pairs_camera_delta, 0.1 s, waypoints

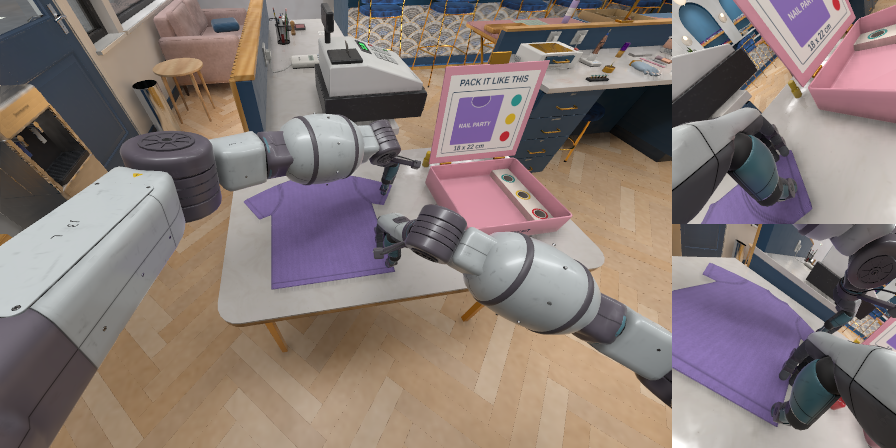R 136 76 693, 0 64 77, -16 -75 64, 40, tips 21 28 153, 30 88 155, 5 88 154. L 171 -134 866, -1 64 77, -38 71 -59, 40, tips 22 -28 153, 30 -88 154, 6 -88 154. Base. Head -5 50. Camera 621, 0 -64 -77

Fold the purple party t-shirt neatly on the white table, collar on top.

R: position x=+0 y=+11 z=+13 rotation rx=+0.1 ry=+0.3 rz=+0.5 grip=+1 thumb thumb_x=+0 thumb_y=+0 thumb_z=+0 index index_x=+0 index_y=+0 index_z=+0 middle middle_x=+0 middle_y=+1 middle_z=+0 | L: position x=-1 y=+8 z=+10 rotation rx=+0.1 ry=+0.0 rz=+0.0 grip=+1 thumb thumb_x=+0 thumb_y=+0 thumb_z=-1 index index_x=+0 index_y=-1 index_z=+1 middle middle_x=+0 middle_y=+0 middle_z=+0 | base forward=+0 left=+0 turn_left=+0.0 | head pan=+0.1 tilt=+0.0
